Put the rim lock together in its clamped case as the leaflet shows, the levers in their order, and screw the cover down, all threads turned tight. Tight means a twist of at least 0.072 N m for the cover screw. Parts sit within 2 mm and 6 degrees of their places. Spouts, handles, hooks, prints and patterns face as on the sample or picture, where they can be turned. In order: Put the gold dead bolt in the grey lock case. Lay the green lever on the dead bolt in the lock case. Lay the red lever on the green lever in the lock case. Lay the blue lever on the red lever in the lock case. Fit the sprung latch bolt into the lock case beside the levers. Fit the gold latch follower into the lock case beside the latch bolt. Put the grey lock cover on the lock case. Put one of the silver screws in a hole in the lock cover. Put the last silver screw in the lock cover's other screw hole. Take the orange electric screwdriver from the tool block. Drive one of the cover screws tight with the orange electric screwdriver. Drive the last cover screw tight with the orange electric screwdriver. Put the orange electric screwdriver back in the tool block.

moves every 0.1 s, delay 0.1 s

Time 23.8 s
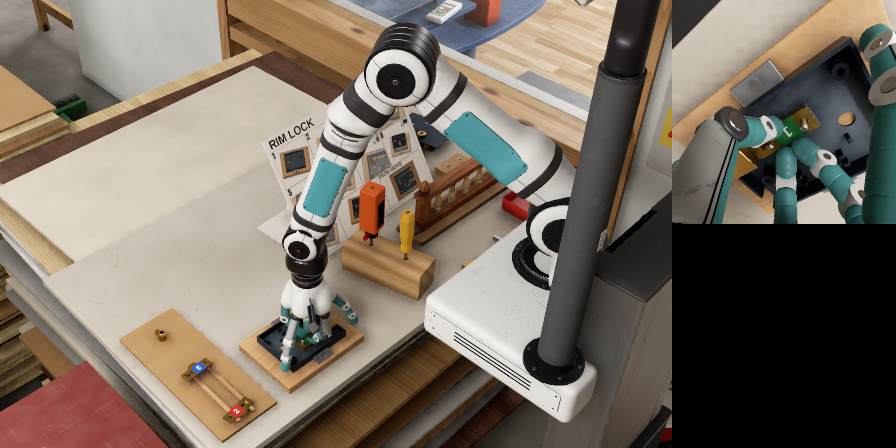C539 R483809546501600499431501572015t500485646i589471645m507514645r493514645l410471645e522653536

Rt500505497i506498497m499496498r501496498l496499498
Rt500499499i513496493m502500500r498500500l487496493
Rt500494501i518494489m505503501r495503501l482494489
R502499500t500494502m505504502r495504502l484495489
Rt500493502i512496491l490497492
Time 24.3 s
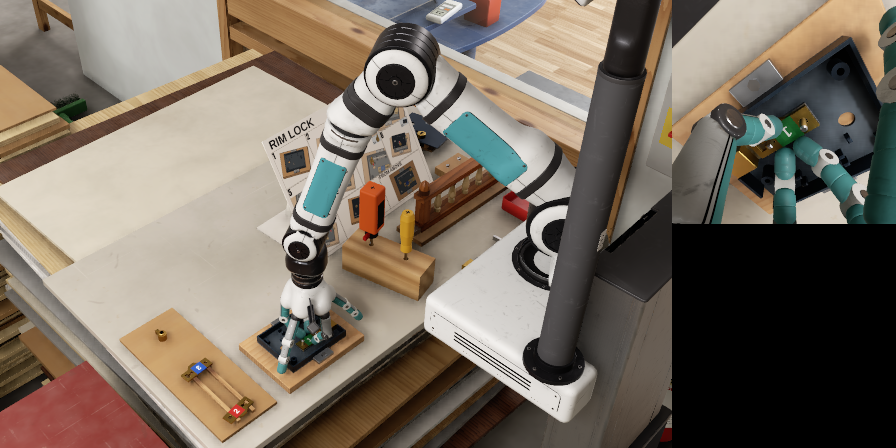C539 R483809546501600499431501572019t500483645i603467637m510515646r490515645l396466637e522653536

Rt500495502i508497493l494498494
Rt500498500
R501497500t500501500l497499497
R501492500i503499498
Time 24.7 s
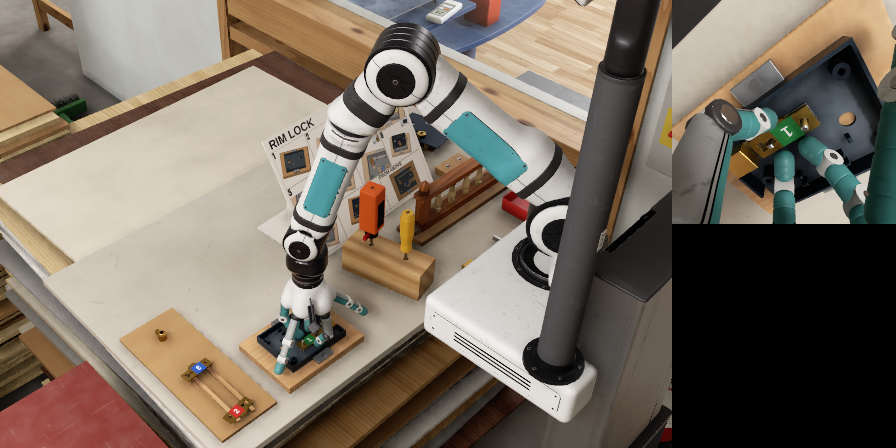C539 R483809546501600499431501572027t500477647i611464631m512517647r488517647l389464630e522653536

R501486500t500500499m501501500r499501500
R499483497t500497500i502500498m502503500r498502500
R495483492500499500500t500497500r498502500
R486486479500497500500
